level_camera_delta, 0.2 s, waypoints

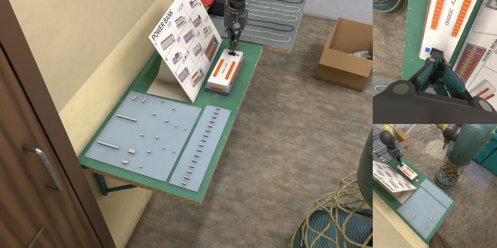R 166 846 1200, 0 100 1, -93 -1 36, 0. Camera 926, -2 74 67, 100 3 0

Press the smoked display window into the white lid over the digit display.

R497469492500501500540
